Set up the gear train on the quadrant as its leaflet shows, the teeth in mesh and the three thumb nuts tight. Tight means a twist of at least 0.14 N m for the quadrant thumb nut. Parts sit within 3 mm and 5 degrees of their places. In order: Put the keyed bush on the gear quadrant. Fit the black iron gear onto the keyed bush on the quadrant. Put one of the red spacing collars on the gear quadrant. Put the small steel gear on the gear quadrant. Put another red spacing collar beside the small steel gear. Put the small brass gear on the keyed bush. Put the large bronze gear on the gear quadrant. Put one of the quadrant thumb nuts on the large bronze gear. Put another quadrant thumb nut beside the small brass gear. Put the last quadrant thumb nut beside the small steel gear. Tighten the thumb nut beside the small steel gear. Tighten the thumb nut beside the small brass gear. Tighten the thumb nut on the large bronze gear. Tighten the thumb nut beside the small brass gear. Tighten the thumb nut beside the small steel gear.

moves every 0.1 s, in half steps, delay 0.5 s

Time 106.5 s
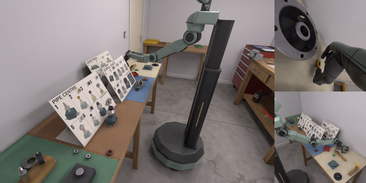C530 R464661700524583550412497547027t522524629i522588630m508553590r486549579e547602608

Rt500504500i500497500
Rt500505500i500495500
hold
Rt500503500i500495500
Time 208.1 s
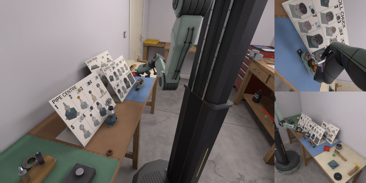C530 R519632552508585552401499517019t522530629i523583631m508553589r487548579e550588435

R463500485500492500500 B500500480
R463498485502492501500 B500500479
R460498486502492501500 B500500478
R460500486500492500500 B500500478
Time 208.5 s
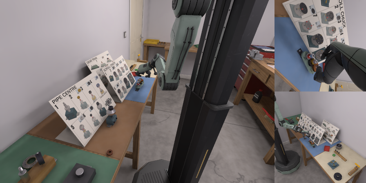C530 R519632552508585552401499517019t522530629i523583631m508553589r487548579e550588436

R460502483500492500500 B500500478
R458500482500492500500 B500500478
R457500483499490502500 B500500477
R459500484499490502500 B500500477
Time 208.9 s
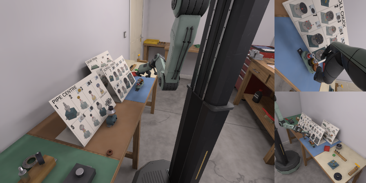C530 R520632552508585552402498517019t522530629i523583631m508553589r487548579e550589436

R459500484500490500500 B500500477
R456498485500490500500 B500500477
R454498483500492500500 B500500476
R455500482500492500500 B500500476
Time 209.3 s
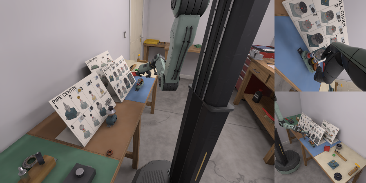C530 R520632552508585552402499518019t522530629i523583631m508553589r487548579e550589435

R455502482500490500500 B500500475
R454500481500490503500 B500500475
R454500481500490503500 B500500476
R453500482500490500500 B500500476
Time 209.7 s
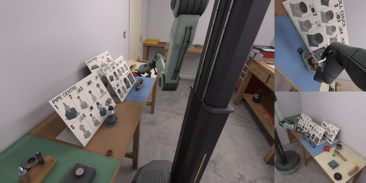C530 R521632552508585552402499518019t522530629i523583631m508553589r487548579e550590436

R451500484500490500500 B500500475
R453500482500490500500 B500500475
R453500482500490500500 B500500475
R453500482499490502500 B500500475
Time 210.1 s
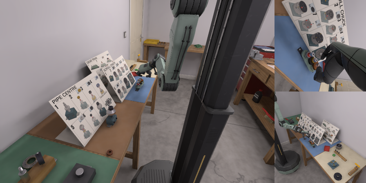C530 R521632552508585552402498519019t522530629i523583631m508553589r487548579e550590436

R454500481499490502500 B500500475
R454500481500488500500 B500500475
R453500482500488500500 B500500475
R451498481500490503500 B500500476
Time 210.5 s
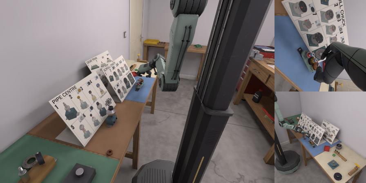C530 R521632552509585552402499519019t522530629i523583631m508553589r487548579e550590436

R451500481500490503500 B500500476
R453500482500490500500 B500500475
R454500483500490500500 B500500475
R454500483500490500500 B500500476
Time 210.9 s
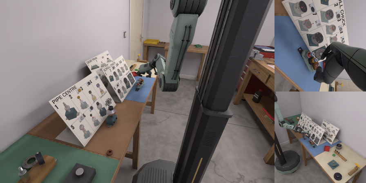C530 R521632552509585552402499518019t522530629i523583631m508553589r487548579e550591436

R453500482500490500500 B500500476
R453500482499490502500 B500500476
R455500482499490502500 B500500476
R455500482500490500500 B500500477
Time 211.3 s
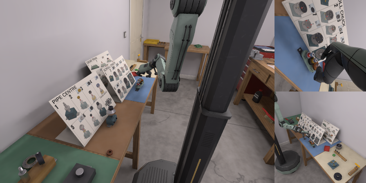C530 R521632552508585552402499518019t522530629i523583631m508553589r487548579e551591436

R453500482500490500500 B500500477
R454500483500490503500 B500500477
R457500483500490503500 B500500477
R457498483500490500500 B500500478
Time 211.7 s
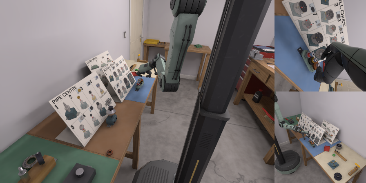C530 R521632553509585552402499518019t522530629i523583631m508553589r487548579e551591436

R457498483500490500500 B500500478
R457500483500492500500 B500500478
R459500484500492500500 B500500479
R459500484499490502500 B500500479
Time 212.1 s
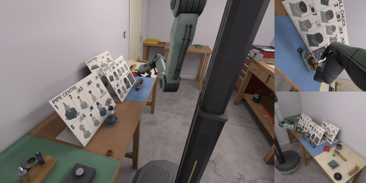C530 R521632552508585552402498518019t522530629i523583631m508553589r487548579e552591436

R459500484499490502500 B500500479
R460500486500492500500 B500500480
R459500484500492500500 B500500481
R461500484500492500500 B500500481
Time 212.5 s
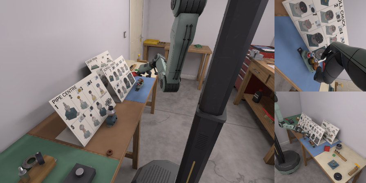C530 R521632552509585552402499518019t522530629i523583631m508553589r487548579e552592436

R463500485502492501500 B500500481
R465500487500492503500 B500500482
R465500487499492502500 B500500482
R465500487500492500500 B500500483
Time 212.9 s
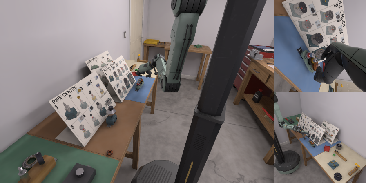C530 R520632552508585552402499518019t522530629i523583631m508553589r487548579e553592436

R466500488500492500500 B500500484
R467500486500494500500 B500500484
R469498488500494500500 B500500484
R470500489500492500500 B500500485
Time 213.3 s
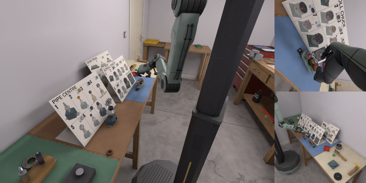C530 R520632552508585552402498518019t522530629i523583631m508553589r487548579e553592436

R470500489499494502500 B500500486
R470500489499494502500 B500500487
R473500489500494500500 B500500487
R475500490500494500500 B500500488
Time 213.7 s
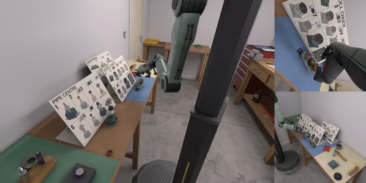C530 R520632552508585552402499518019t522530629i523583631m508553589r487548579e554592436

R475500490502494501500 B500500488
R476500491502494501500 B500500489
R479500491 B500500490
R478500492500496500500 B500500491
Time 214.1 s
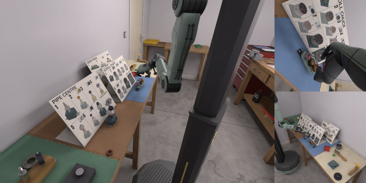C530 R519632552508585552401499517019t522530629i523583631m508553589r487548579e554592436

R479500491500496500500 B500500491
R482500493499496502500 B500500491
R484500495499496502500 B500500492
R484500495500496500500 B500500493
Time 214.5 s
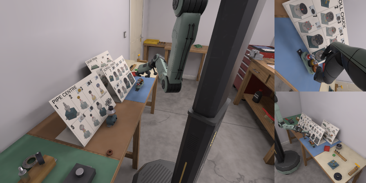C530 R518632552507585553401498516019t522530629i523583631m508553589r487548579e555592436

R485500493500496500500 B500500494
R487500494 B500500495
R488498496500498500500 B500500496
R488498496500498500500 B500500496
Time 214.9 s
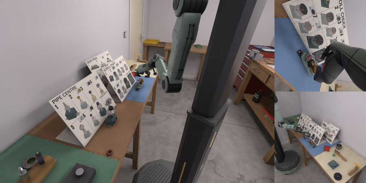C530 R518632551507585552401498516019t522530629i523583631m508553589r487548579e555592436

R490500497500498500500 B500500497
R494500498500498500500 B500500498
R494500498 B500500498
R494500498
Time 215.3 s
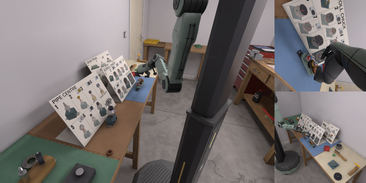C530 R517632551507585552401498516019t522530629i523583631m508553589r487548579e555592436

R497500497500498500500
R497500497
hold
hold
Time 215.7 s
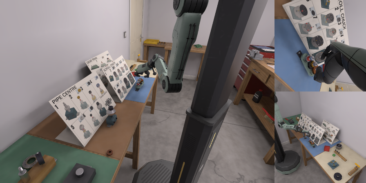C530 R517632551507585552401498515019t522530629i523583631m508553589r487548579e555592436

hold
Rt503502501i500503502m500500501
Rt528516503i499519509m499501518r500499506
Rt551538496i501549509m497529552r498507535
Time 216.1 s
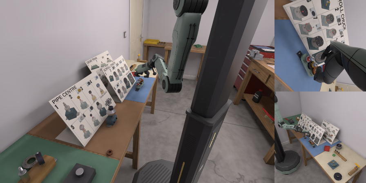C530 R516632550506585552401498514019t522530629i523583631m508553589r487548579e555592436

Rt554559479i507573491m497590554r494553563
Rt530568464i509566477m499626513r493615537
Rt500559462i511539477m501600480r496615500
Rt487537475r493572474
Rt493515486i502498502m500505495r498513491
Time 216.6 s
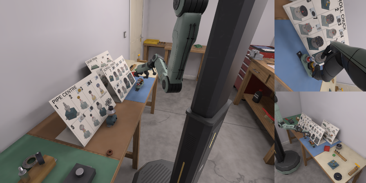C530 R516632550506585552401498514016t550544633i522604641m507555612r485547590e555592436

Rt496496504i493475522m499476517r498491507
Rt493476515i489438535m499420524r502445524
Rt480459518i490406527m501384486r506398498
Rt465448506i496417511m503403453r508397454
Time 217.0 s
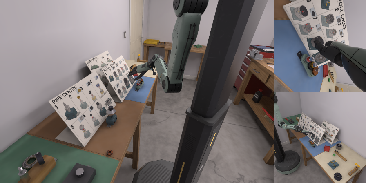C530 R516632550506585552401498514038t577619591i534670618m506680625r480667623e555592436

Rt465455494i500452498m503453444r506439439
Rr503483460
Rt487485495
Rt496497497i500498500m500499497r500500494
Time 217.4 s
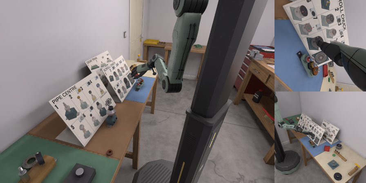C530 R516632550506585552401498514001t569608601i525629647m505626650r480634641e555592436

R500500500497500503500t496497498i501495499
R502498501492502509500i501494498
R503500503487504516500t498499499i500496499m500500499
R503502503485506521500i500499500
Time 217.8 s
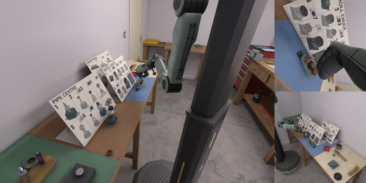C530 R516632550506585552401498514000t531556598i522564651m508553591r487548584e555592436

R500504503483506525500
R502504504481508526500
R503508503479508526500
R503514503479506526500
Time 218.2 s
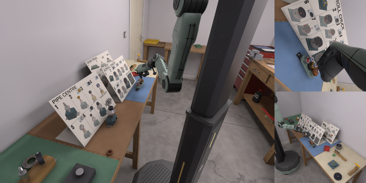C530 R516632550501588548402493516000t527553596i523557649m508552590r487549580e556592438

R503516505481506526500
R503520503481506526500
R503524503483506525500
R503528503484506520500
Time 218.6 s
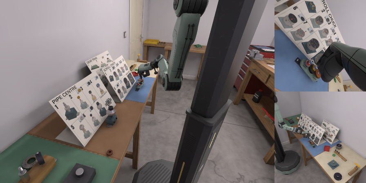C530 R515634550486593535406476524000t527553596i523558649m508552590r487549580e557591442

R500530500489504514500
R500530500494502508500
R502524501496502505500
R500518500
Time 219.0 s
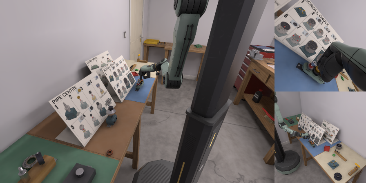C530 R515638551468592522413462532000t527553596i523558649m508552590r487549580e558590447

R493512496
R482506490
R476500488
R475498490i499500500
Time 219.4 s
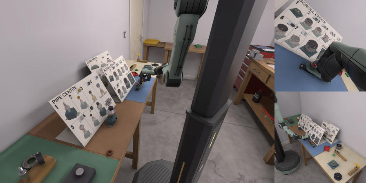C530 R515644551461591517417458537000t527553596i523558649m508552590r487549580e559590450

R475500495i499503501
R475500503i499506502
R477500512
R482498522i499505502
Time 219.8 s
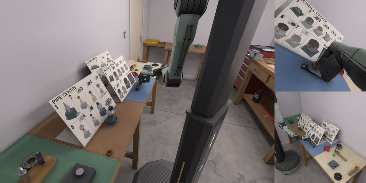C530 R513646549461591517417458537000t527553596i524556648m508552590r487549580e558590449

R490498528i499505502
R499498530i499506502
R510496529
R518498525
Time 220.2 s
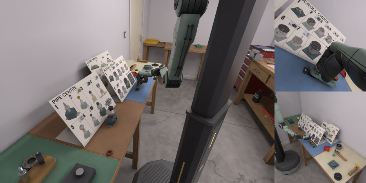C530 R508646548462591516417458537000t527552597i524554648m508552590r487549580e557590448

R522498518
R522500508
R521498499
R520500491i500496499
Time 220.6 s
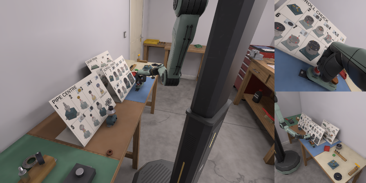C530 R506646553461591517417458537000t527553596i522563650m508552590r487549580e557589453

R518500484i501492498
R513500477i501490497
R504502473i502490497
R495502468500498500500i501494498
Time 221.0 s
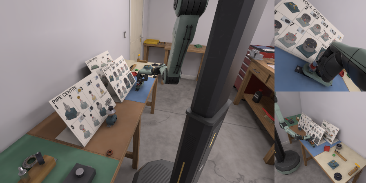C530 R510646556461591517417458537000t527553596i522565651m508552590r487549580e558588456

R487502469i501495498
R479500478
R479500491i500502501
R480500499i499504502
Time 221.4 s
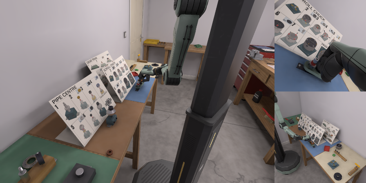C530 R514646554462591518418458538000t527553596i523558649m508552590r487549580e559589452

R479500506i499506502
R480500515
R484498523i499505502
R492496529t500501500
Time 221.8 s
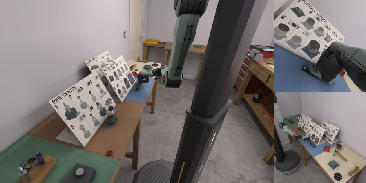C530 R510646548462591517417458537000t527553596i524552647m508552590r487549580e558590448

R503498531i499505502
R513498529
R519496524i499501500
R523498513i499500500
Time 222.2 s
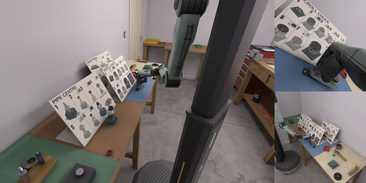C530 R506646549461591517417458537000t527552597i524555648m508552590r487549580e557590450

R522500505i500496499
R520500498i501494498
R518500491i501493498
R517500483i501493498
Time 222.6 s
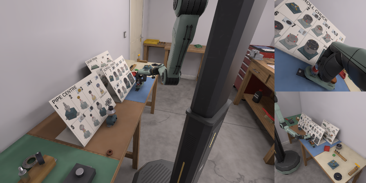C530 R507646555461591517417458537000t527553597i522562650m508552590r487549580e557589454

R512500476i501492498
R503500471i501494498
R493500471i500496499
R483502470i500497499
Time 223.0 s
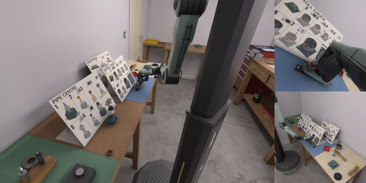C530 R512646556461591518417458537000t527553597i522563651m508552590r487549580e558588455

R478502482
R478502492i500501500
R479500501
R478500508i499503501
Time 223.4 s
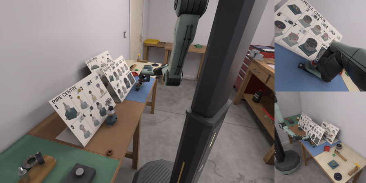C530 R514646551461591517417458537000t527553597i524555648m508552590r487549580e558590450

R478498518i499505502
R484498526i499506502
R493498531i499504501
R505498532i499505502
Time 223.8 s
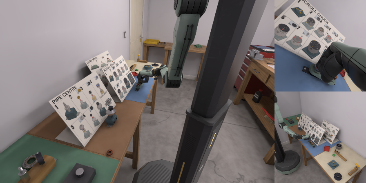C530 R510646548462591517417458537000t527551597i524552647m508552590r487549580e557590448

R514498530i499504501
R524498525
R525498513i500499500
R526498503
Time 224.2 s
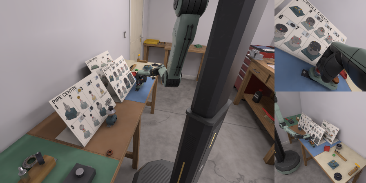C530 R505646551461591516417458537000t527552597i523557649m508552590r487549580e557589451

R522500495i500496499
R517500488i500496499
R515500481
R509500476i501494498
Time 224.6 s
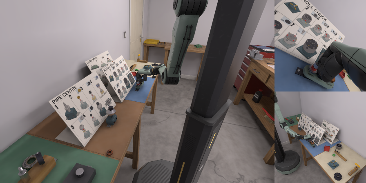C530 R509646556461591517417458537000t527553597i522562650m508552590r487549580e557588456

R502500476i501494498
R497502482i501495498
R494502485i500498499
Ri500499500
